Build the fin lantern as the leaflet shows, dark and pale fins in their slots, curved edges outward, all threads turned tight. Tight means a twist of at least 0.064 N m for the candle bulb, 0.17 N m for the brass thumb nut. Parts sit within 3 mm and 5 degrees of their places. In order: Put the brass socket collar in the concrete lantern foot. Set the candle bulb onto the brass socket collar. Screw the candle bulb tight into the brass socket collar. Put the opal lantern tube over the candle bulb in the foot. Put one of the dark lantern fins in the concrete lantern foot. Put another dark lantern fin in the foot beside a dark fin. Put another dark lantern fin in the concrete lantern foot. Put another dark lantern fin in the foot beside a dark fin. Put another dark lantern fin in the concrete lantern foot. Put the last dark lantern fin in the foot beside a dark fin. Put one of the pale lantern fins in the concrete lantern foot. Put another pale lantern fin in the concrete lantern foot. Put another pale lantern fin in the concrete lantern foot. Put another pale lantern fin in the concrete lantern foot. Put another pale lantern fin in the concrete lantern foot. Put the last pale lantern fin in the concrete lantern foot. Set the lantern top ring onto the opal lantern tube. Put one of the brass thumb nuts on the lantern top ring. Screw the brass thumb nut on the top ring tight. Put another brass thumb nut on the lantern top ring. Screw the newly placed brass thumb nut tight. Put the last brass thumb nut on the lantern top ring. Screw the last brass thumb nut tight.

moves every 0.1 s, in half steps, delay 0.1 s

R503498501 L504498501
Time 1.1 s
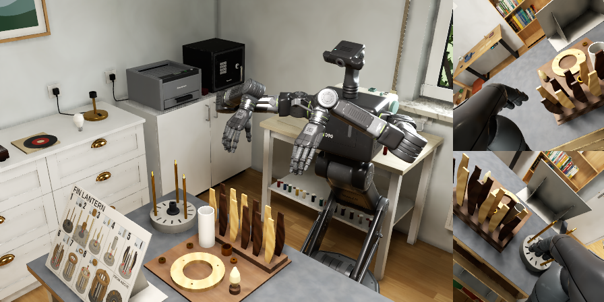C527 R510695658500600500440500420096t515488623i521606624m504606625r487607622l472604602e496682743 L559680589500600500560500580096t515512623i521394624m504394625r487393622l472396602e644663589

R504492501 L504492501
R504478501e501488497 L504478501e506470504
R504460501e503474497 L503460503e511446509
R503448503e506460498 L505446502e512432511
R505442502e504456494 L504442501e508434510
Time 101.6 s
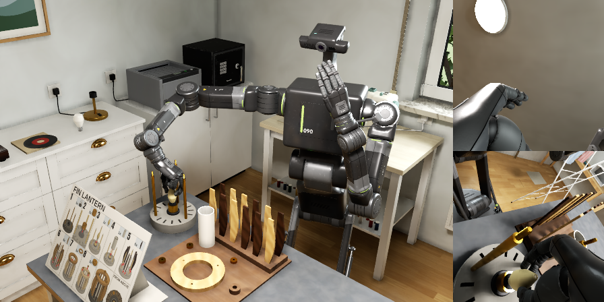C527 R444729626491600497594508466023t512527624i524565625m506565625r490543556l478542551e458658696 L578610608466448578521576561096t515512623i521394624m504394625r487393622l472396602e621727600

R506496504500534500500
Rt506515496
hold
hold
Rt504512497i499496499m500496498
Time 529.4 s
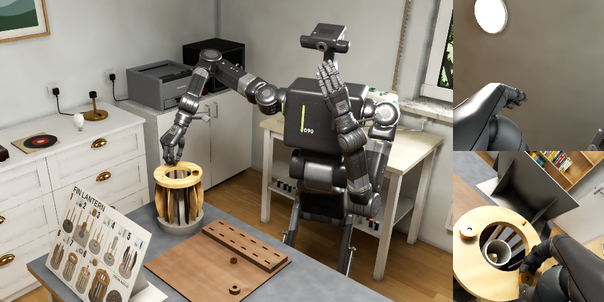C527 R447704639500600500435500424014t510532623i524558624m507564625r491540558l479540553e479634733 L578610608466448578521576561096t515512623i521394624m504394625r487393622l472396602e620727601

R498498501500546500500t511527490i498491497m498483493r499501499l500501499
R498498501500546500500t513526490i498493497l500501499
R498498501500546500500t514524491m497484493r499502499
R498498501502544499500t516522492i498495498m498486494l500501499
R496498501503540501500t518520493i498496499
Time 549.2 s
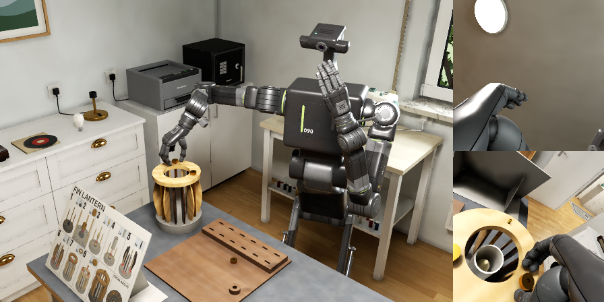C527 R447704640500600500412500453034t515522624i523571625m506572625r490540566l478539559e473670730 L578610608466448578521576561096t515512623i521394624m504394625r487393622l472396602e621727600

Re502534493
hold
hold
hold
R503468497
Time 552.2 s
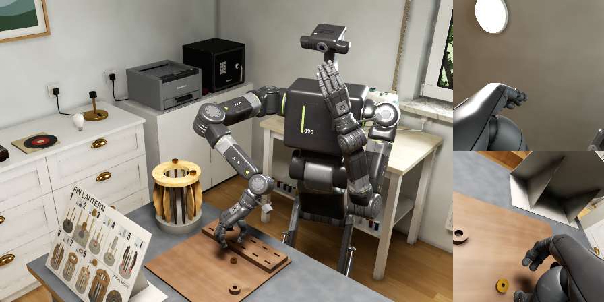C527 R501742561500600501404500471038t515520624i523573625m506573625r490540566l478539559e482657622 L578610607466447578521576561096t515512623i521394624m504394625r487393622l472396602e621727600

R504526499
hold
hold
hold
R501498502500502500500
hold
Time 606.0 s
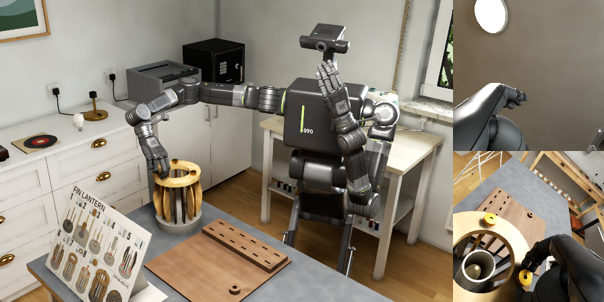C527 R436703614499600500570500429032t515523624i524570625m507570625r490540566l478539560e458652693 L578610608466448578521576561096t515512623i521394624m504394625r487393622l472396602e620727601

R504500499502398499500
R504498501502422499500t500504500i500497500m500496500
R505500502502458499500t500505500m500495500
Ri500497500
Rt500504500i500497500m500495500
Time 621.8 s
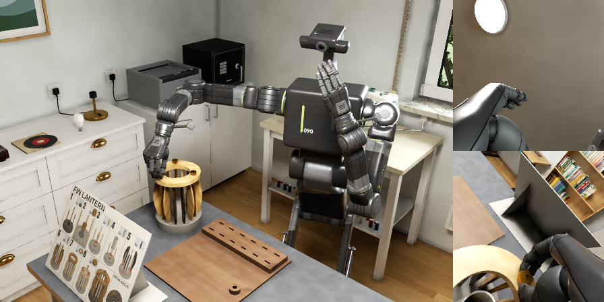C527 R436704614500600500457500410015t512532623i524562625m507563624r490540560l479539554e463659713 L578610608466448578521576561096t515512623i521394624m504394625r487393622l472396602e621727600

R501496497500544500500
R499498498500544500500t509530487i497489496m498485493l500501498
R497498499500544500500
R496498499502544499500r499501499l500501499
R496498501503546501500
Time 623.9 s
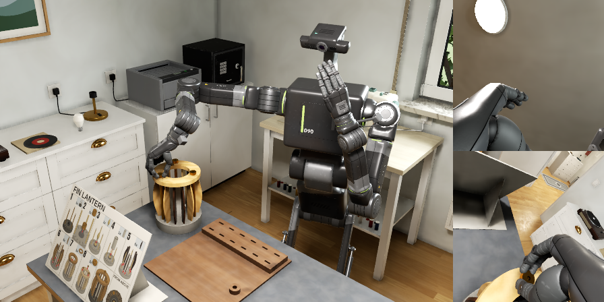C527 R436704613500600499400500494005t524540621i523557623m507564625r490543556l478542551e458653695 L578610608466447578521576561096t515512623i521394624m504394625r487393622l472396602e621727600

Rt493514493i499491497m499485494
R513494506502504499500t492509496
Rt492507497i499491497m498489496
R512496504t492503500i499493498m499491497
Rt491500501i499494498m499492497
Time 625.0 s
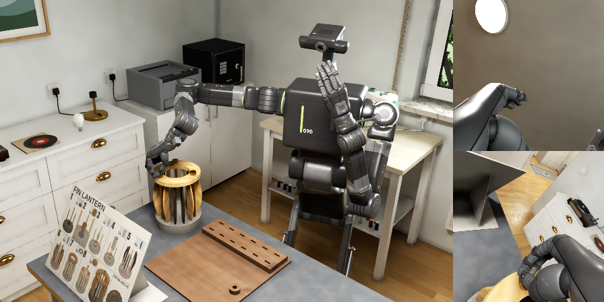C527 R435703613499600499400500505000t526551618i523560626m506561626r490543556l478542551e457652692 L578610607466447578521576561096t515512623i521394624m504394625r487393622l472396602e621727600

Rt489472506i500511500m500509500r500498508l501498505
Rt488471504m500508500
Rt490479501m500503500r500499503
Rt498494500r500500502l500500502
Rt501502500
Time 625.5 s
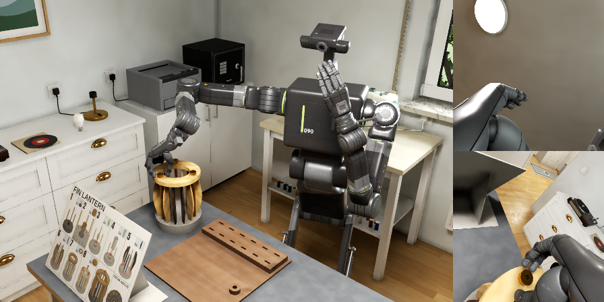C527 R436704614500600500400500505037t514519624i524571625m507572625r490540565l479540557e457652692 L578610608466448578521576561096t515512623i521394624m504394625r487393622l472396602e621727600

Rt503506500
Rl500500501
hold
hold
R503468503l501499501
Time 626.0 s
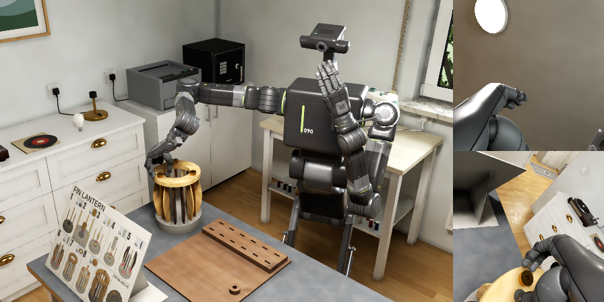C527 R436704614500600500400500504034t515522624i524571625m507571626r490540566l478540559e457652692 L578610608466448578521576561096t515512623i521394624m504394625r487393622l472396602e621727600

R506438511500494500500t500498500i500502500m500502500
R518430540500478500500
R528440575500462500500t500497500i500503500m500503500
R536452598500450500500t500497500i500503500m500503500
R538460603500446500500
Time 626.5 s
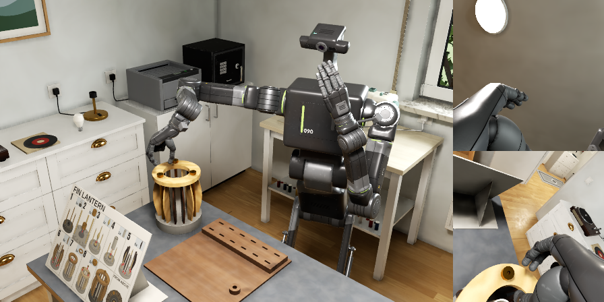C527 R439692621500600500400500490038t515520624i524573626m507573626r490540566l479539560e459654703 L578610607466447578521576561096t515512623i521394624m504394625r487393622l472396602e621727600

R538464605500444500500t500496500i500504500m500504500e560578619
R536466600500446500500t500498500i500502500m500502500e566580600
R533470584500452500500t500497500i500503500m500503500e560574577
R527476565502462499500t500498500i500502500
R515486537502478499500
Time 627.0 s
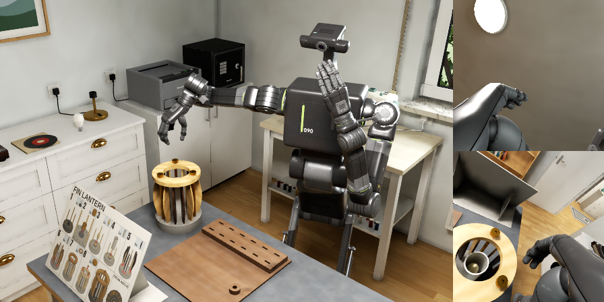C527 R447683647499600499415499447046t515516624i524577626m507578626r490540566l479539560e473671730 L578610608466448578521577561096t515512623i521394624m504394625r487393622l472396602e621727600

hold
hold
hold
hold
hold
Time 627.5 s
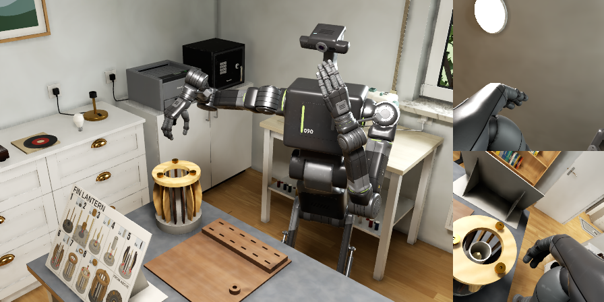C527 R449681652500600499421499439049t515515624i524579626m507579626r490540566l479539560e477675733 L578610608466448578521576561096t515512623i521394624m504394625r487393622l472396602e621727600

hold
R501500496
hold
R501498496
hold
hold
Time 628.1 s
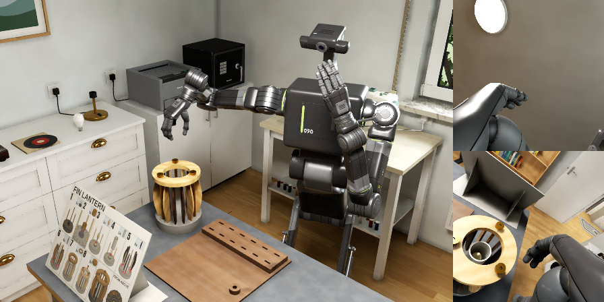C527 R449682652500600500421500439049t515515624i524579626m507579626r490540566l479539560e477675733 L578610608466448578521576561096t515512623i521394624m504394625r487393622l472396602e621727600

hold
R478512480496498493500
R453524463490498484500
R435534453488496479500
R429534448486496477500
R426536445485496475500e475486471
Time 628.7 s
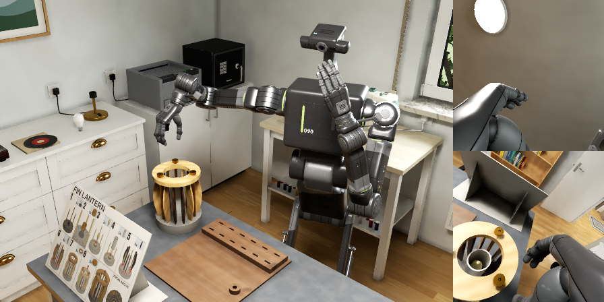C527 R441686646509599495422504438049t515515624i524579626m507579626r490540566l479539560e475672731 L578610608466448578521576561096t515512623i521394624m504394625r487393622l472396602e621727600

R426536445483496476500
R427536447483496476500
R429536448486496477500
R429536446486496477500
R429538446485496475500
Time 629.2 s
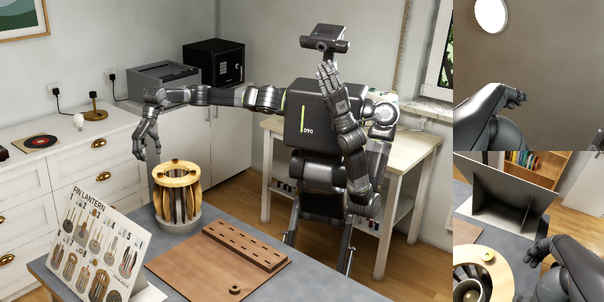C527 R424695632531594484427513433049t515515624i524579626m507579626r490540566l479539560e467666721 L578610608466448578521576561096t515512623i521394624m504394625r487393622l472396602e621727600

R434544451486496477500
R445550456487498481500
R467554467492500488500
R488556479
R506556487497500499500
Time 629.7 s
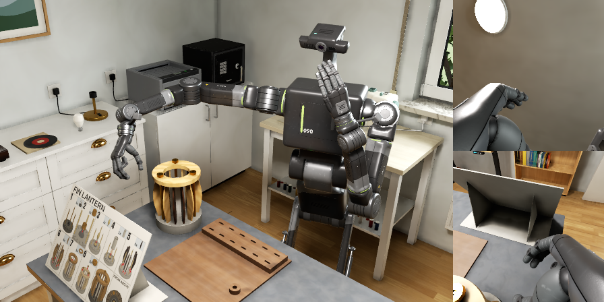C527 R409707620548584476432519429049t515515624i524579626m507579626r490540566l479539560e459655703 L578610608466448578521576561096t515512623i521394624m504394625r487393622l472396602e621727600

R517556494
R520556495
R520556495
R517554494
R516546497500502500500
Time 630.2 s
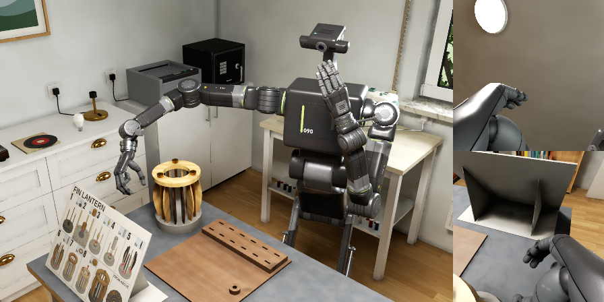C527 R412722618549583475432519429049t515515624i524579626m507579626r490540566l479539560e459657700 L578610608466448578521576561096t515512623i521394624m504394625r487393622l472396602e621727600

R512528498
hold
hold
hold
hold
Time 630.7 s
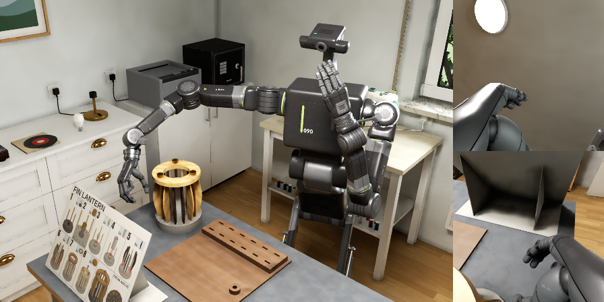C527 R414729618549583475432519430049t515515624i524579626m507579626r490540566l479539560e458658699 L578610608466448578521576561096t515512623i521394624m504394625r487393622l472396602e621727600

hold
hold
R502494499
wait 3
R516498503
R527500504
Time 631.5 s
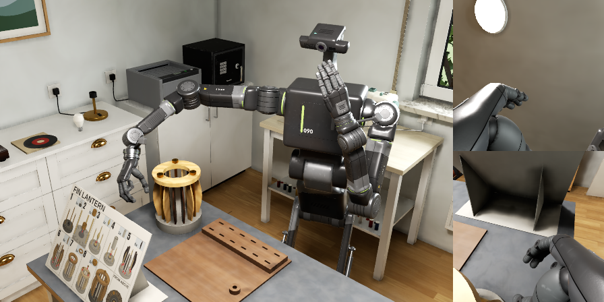C527 R415728618549583475432519429049t515515624i524579626m507579626r490540566l479539560e459658700 L578610608466448578521576561096t515512623i521394624m504394625r487393622l472396602e621727600

R531500504
R529500505
R522498501
R511498496
R506498492
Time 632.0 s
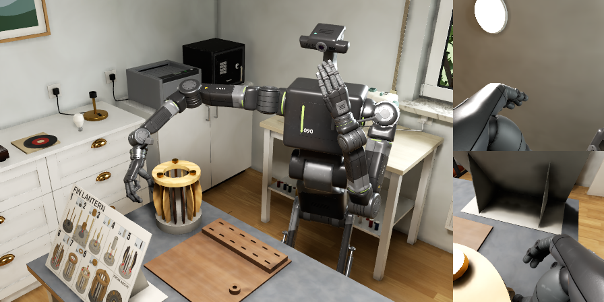C527 R420729619549583475432519430049t515515624i524579626m507579626r490540566l479539560e460659705 L578610608466448578521576561096t515512623i521394624m504394625r487393622l472396602e621727600

R506498492
R504496492
R504496494
R504498494
R504498494
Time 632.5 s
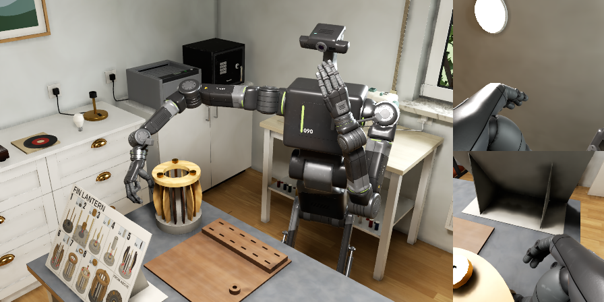C527 R421729617549583475432519429049t515515624i524579626m507579626r490540566l479539560e459658704 L578610608466448578521576561096t515512623i521394624m504394625r487393622l472396602e621727600

hold
hold
R499498504
R494498508
R484498510
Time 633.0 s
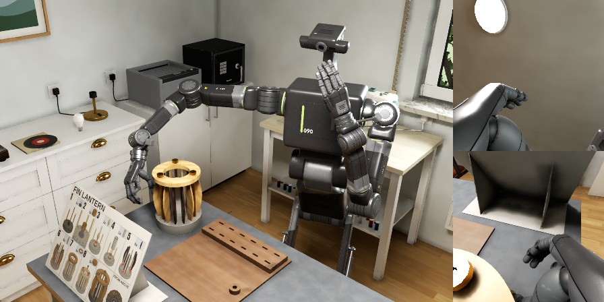C527 R420729617549583475432519429049t515515624i524579626m507579626r490540566l479539560e459658703 L578610608466448578521576561096t515512623i521394624m504394625r487393622l472396602e621727600

R478496503
R475496500
R474496498
R485498499
hold
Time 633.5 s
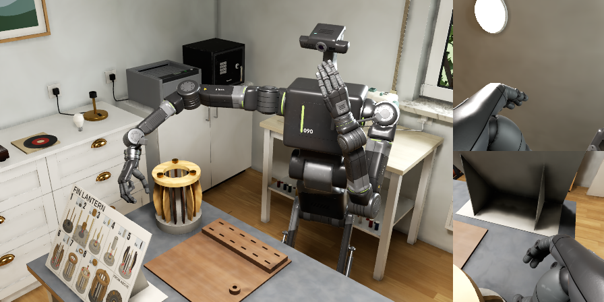C527 R414729618549583475432519429049t515515624i524579626m507579626r490540566l479539560e458658700 L578610608466448578521576561096t515512623i521394624m504394625r487393622l472396602e621727600

hold
hold
R502496499
R498486501
R492462503
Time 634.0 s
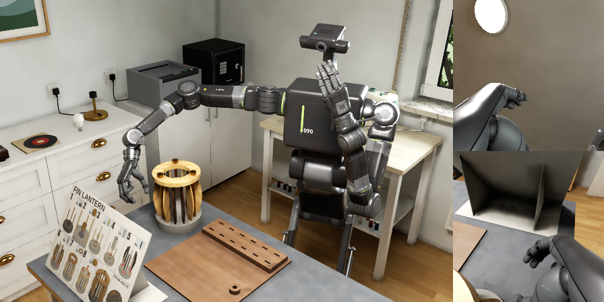C527 R414729617549583475432519429049t515515624i524579626m507579626r490540566l479539560e458658699 L578610608466448578521576561096t515512623i521394624m504394625r487393622l472396602e621727600

R485436505
R481420507
R482414508
R489414517501500504500
R503418528505500509500
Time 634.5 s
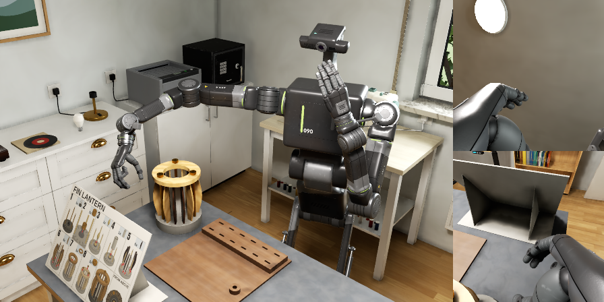C527 R409712619549584475431519430049t515515624i524579626m507579626r490540566l479539560e459656701 L578610608466448578521576561096t515512623i521394624m504394625r487393622l472396602e621727600

R526424546510502518500
R546432560514504523500
R556440572516504528500
R561446574517504530500
R563450573517504530500
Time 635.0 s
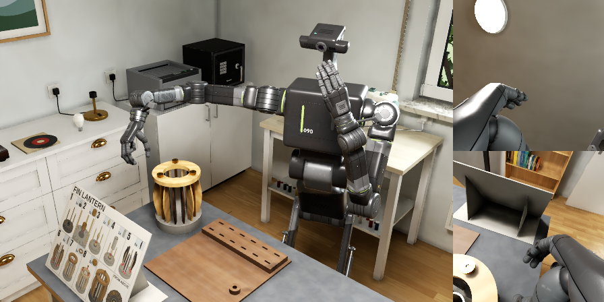C527 R418694635529594483426511434049t515515624i524579626m507579626r490540566l479539560e467663722 L578610608466448578521576561096t515512623i521394624m504394625r487393622l472396602e621727600

R565452571518504528500
R565452571518504528500e540532550
R561454568520504527500e535530541
R554460560517502524500e529522530
R540472543514502516500
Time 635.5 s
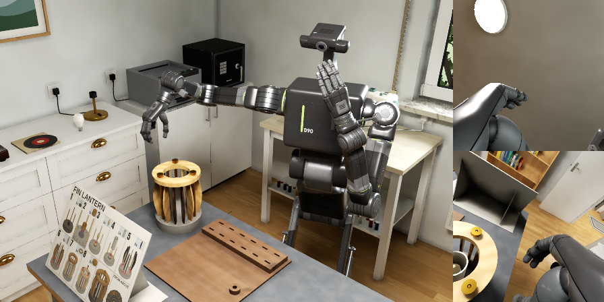C527 R431683653505600495421501438049t515515624i524579626m507579626r490540566l479539560e475670733 L578610608466448578521576561096t515512623i521394624m504394625r487393622l472396602e621727601

R522484522
hold
R503500497
R502500495502498499500
hold
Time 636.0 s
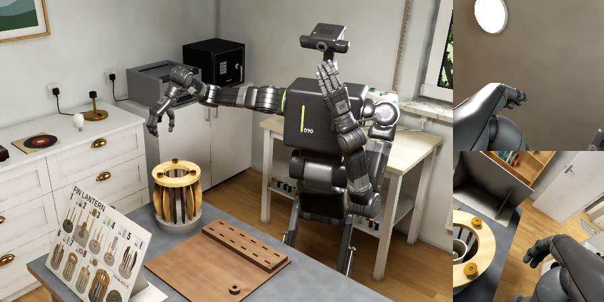C527 R434681657500600499421500439049t515515624i524579626m507579626r490540566l479539560e478672736 L578610608466448578521576561096t515512623i521394624m504394625r487393622l472396602e621727600

hold
hold
hold
hold
hold
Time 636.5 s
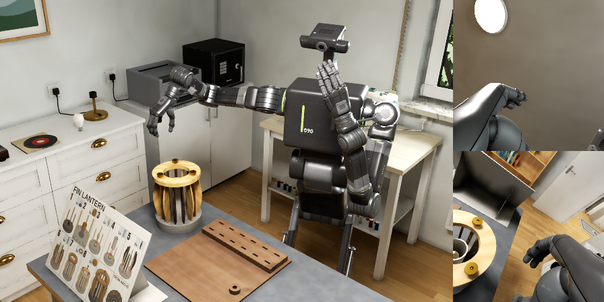C527 R435681657500600500421500438049t515515624i524579626m507579626r490540566l479539560e478672736 L578610608466448578521576561096t515512623i521394624m504394625r487393622l472396602e621727600

hold
hold
hold
hold
hold
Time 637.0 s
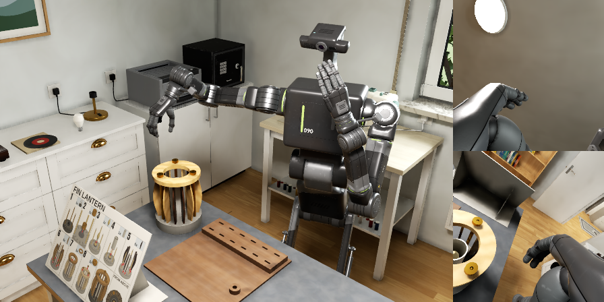C527 R435681657500600500421500438049t515515624i524579626m507579626r490540566l479539560e478672736 L578610608466448578521576561096t515512623i521394624m504394625r487393622l472396602e621727600

done
